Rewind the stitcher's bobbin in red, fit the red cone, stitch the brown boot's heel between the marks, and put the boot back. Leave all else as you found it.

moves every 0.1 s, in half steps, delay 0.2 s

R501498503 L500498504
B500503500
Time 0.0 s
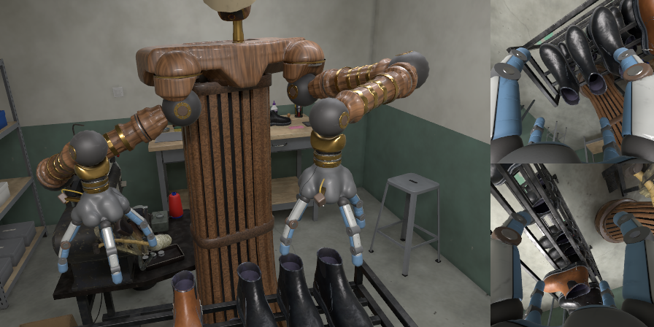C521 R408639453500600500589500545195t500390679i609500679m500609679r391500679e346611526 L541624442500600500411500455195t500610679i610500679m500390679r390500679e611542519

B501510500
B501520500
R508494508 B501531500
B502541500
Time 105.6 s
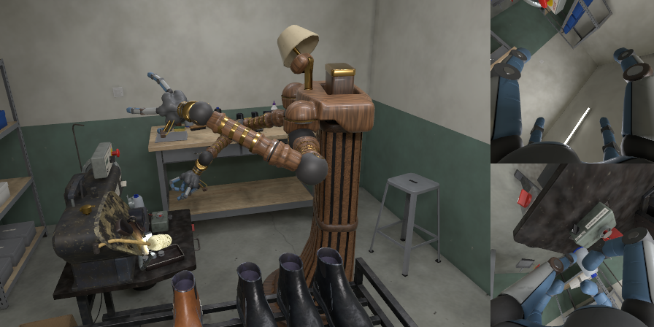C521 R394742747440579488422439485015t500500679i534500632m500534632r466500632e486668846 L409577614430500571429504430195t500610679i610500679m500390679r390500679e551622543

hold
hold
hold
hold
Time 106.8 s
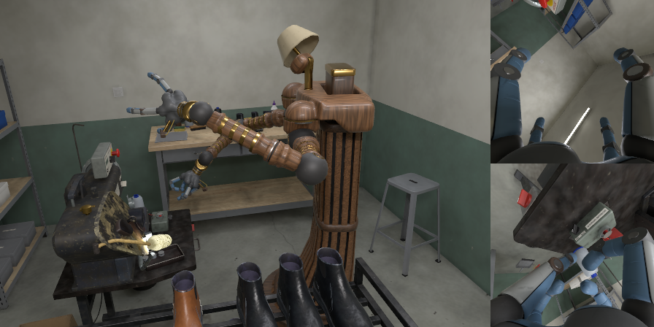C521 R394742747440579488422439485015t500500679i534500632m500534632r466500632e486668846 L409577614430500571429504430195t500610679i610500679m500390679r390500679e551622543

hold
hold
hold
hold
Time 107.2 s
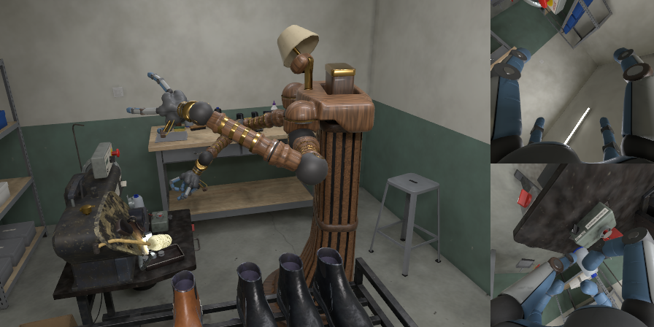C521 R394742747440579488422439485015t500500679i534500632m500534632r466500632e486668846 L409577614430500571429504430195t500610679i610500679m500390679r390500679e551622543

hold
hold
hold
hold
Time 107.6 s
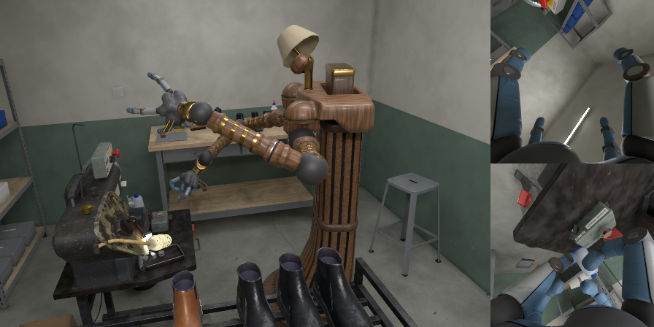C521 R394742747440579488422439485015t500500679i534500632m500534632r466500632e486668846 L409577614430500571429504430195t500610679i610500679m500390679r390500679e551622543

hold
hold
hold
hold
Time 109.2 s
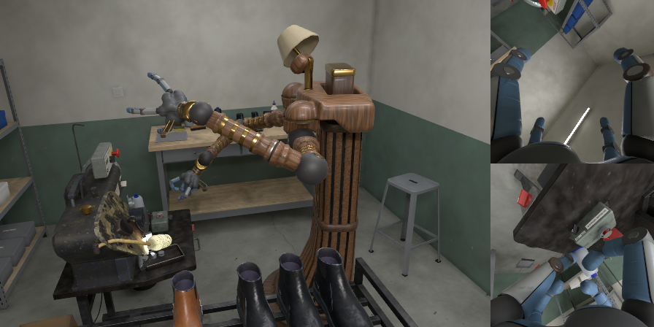C521 R394742747440579488422439485015t500500679i534500632m500534632r466500632e486668846 L409577614430500571429504430195t500610679i610500679m500390679r390500679e551622543

hold
hold
hold
hold
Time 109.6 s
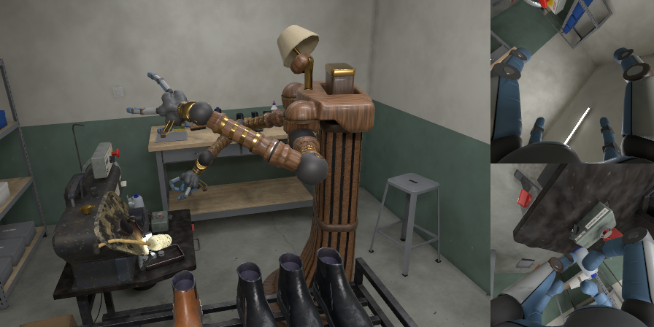C521 R394742747440579488422439485015t500500679i534500632m500534632r466500632e486668846 L409577614430500571429504430195t500610679i610500679m500390679r390500679e551622543

hold
hold
hold
hold
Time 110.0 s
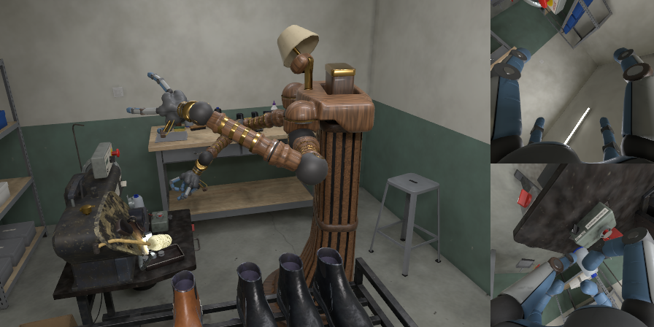C521 R394742747440579488422439485015t500500679i534500632m500534632r466500632e486668846 L409577614430500571429504430195t500610679i610500679m500390679r390500679e551622543

hold
hold
hold
hold
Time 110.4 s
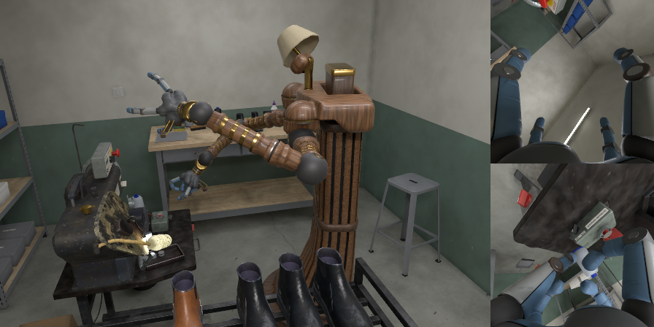C521 R394742747440579488422439485015t500500679i534500632m500534632r466500632e486668846 L409577614430500571429504430195t500610679i610500679m500390679r390500679e551622543

hold
hold
hold
hold
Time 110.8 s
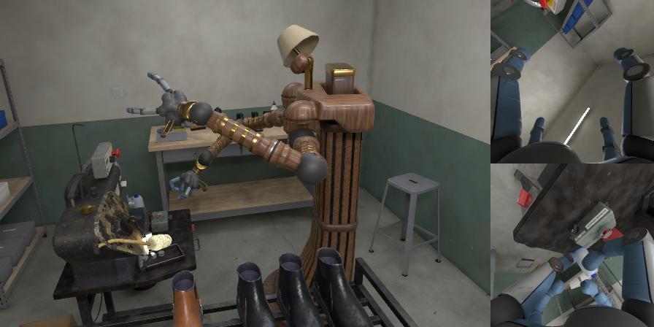C521 R394742747440579488422439485015t500500679i534500632m500534632r466500632e486668846 L409577614430500571429504430195t500610679i610500679m500390679r390500679e551622543

hold
hold
hold
hold
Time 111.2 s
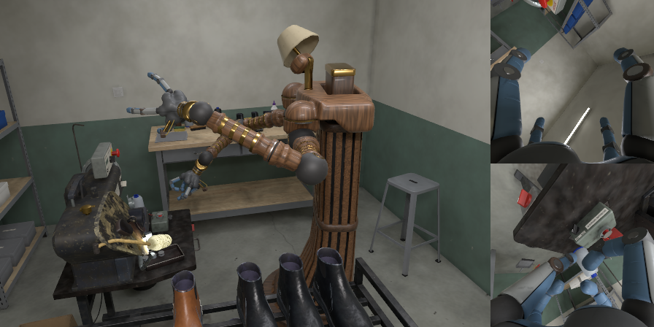C521 R394742747440579488422439485015t500500679i534500632m500534632r466500632e486668846 L409577614430500571429504430195t500610679i610500679m500390679r390500679e551622543

hold
hold
hold
hold
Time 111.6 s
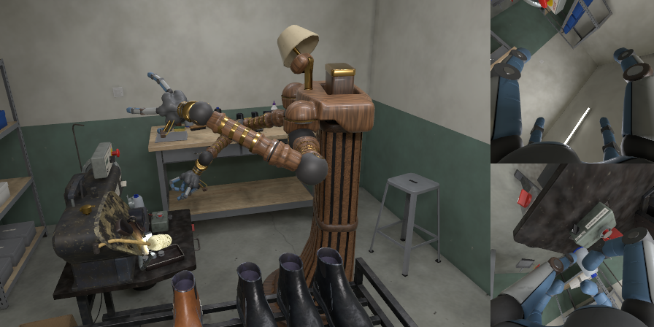C521 R394742747440579488422439485015t500500679i534500632m500534632r466500632e486668846 L409577614430500571429504430195t500610679i610500679m500390679r390500679e551622543

hold
hold
hold
hold
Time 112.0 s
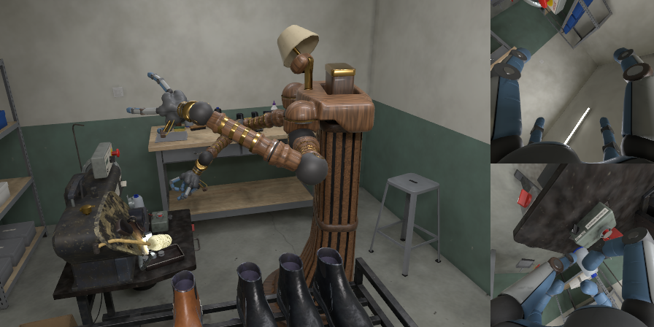C521 R394742747440579488422439485015t500500679i534500632m500534632r466500632e486668846 L409577614430500571429504430195t500610679i610500679m500390679r390500679e551622543

hold
hold
hold
hold
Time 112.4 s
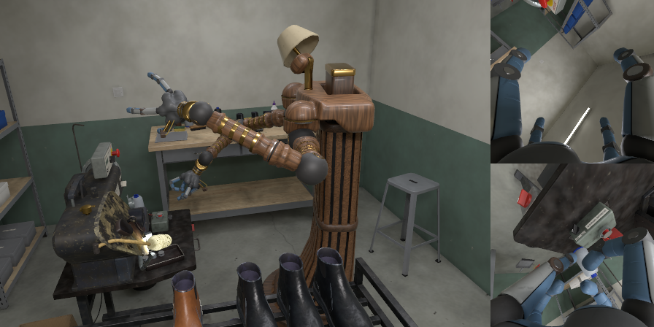C521 R394742747440579488422439485015t500500679i534500632m500534632r466500632e486668846 L409577614430500571429504430195t500610679i610500679m500390679r390500679e551622543

hold
hold
hold
hold
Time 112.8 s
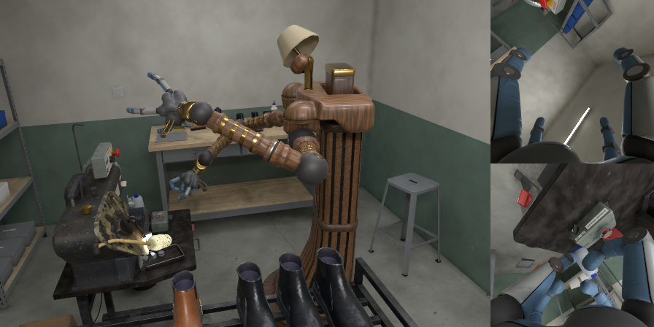C521 R394742747440579488422439485015t500500679i534500632m500534632r466500632e486668846 L409577614430500571429504430195t500610679i610500679m500390679r390500679e551622543

hold
hold
hold
hold
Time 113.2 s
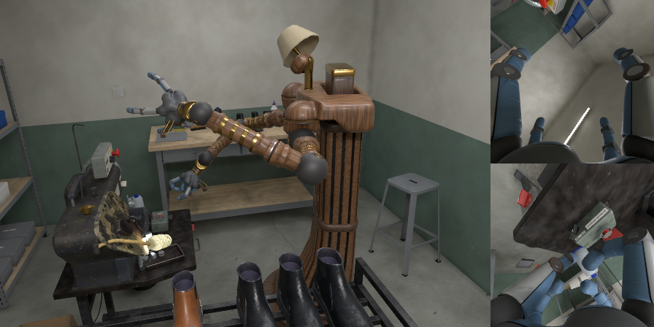C521 R394742747440579488422439485015t500500679i534500632m500534632r466500632e486668846 L409577614430500571429504430195t500610679i610500679m500390679r390500679e551622543

hold
hold
hold
hold
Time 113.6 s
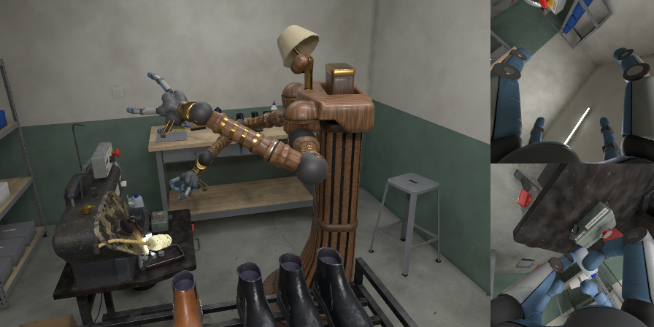C521 R394742747440579488422439485015t500500679i534500632m500534632r466500632e486668846 L409577614430500571429504430195t500610679i610500679m500390679r390500679e551622543

hold
hold
hold
hold
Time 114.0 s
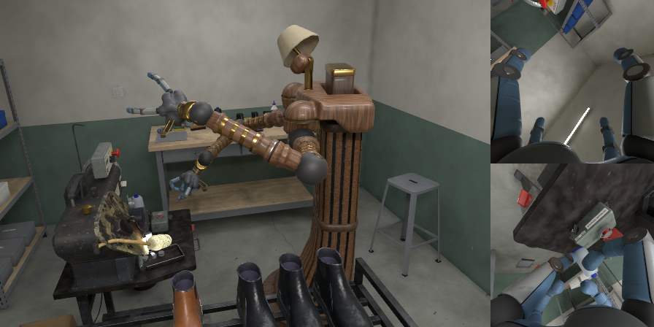C521 R394742747440579488422439485015t500500679i534500632m500534632r466500632e486668846 L409577614430500571429504430195t500610679i610500679m500390679r390500679e551622543

hold
hold
hold
hold
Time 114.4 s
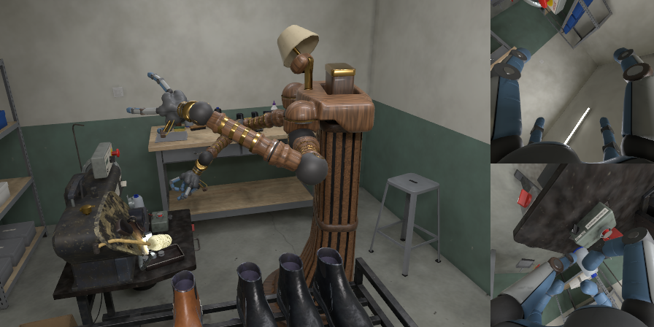C521 R394742747440579488422439485015t500500679i534500632m500534632r466500632e486668846 L409577614430500571429504430195t500610679i610500679m500390679r390500679e551622543

hold
hold
hold
hold
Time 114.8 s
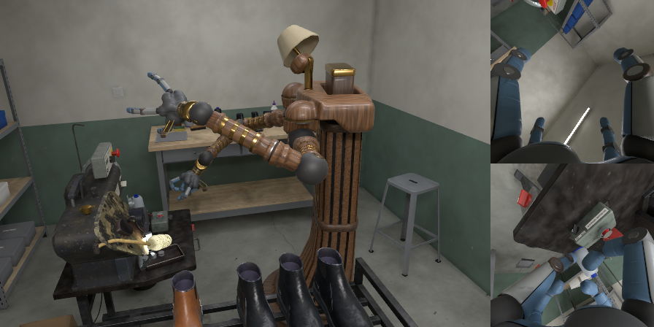C521 R394742747440579488422439485015t500500679i534500632m500534632r466500632e486668846 L409577614430500571429504430195t500610679i610500679m500390679r390500679e551622543

hold
hold
hold
hold
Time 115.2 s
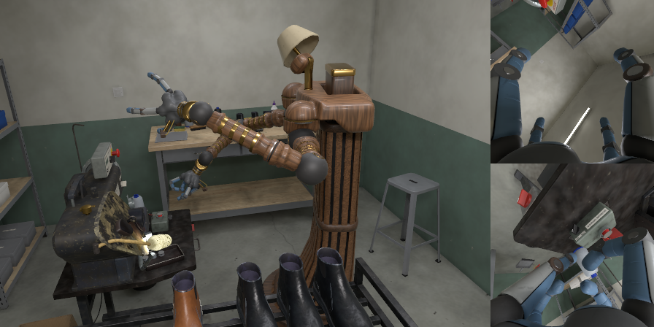C521 R394742747440579488422439485015t500500679i534500632m500534632r466500632e486668846 L409577614430500571429504430195t500610679i610500679m500390679r390500679e551622543

hold
hold
hold
hold
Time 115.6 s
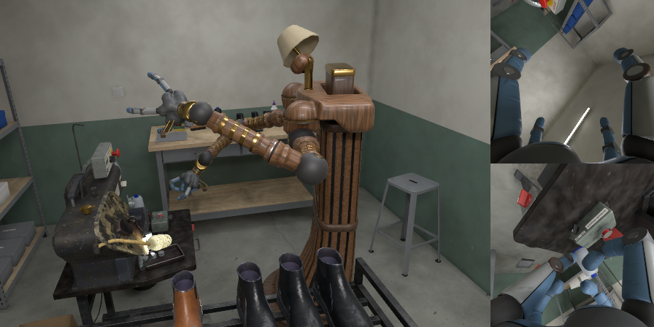C521 R394742747440579488422439485015t500500679i534500632m500534632r466500632e486668846 L409577614430500571429504430195t500610679i610500679m500390679r390500679e551622543

hold
hold
hold
hold
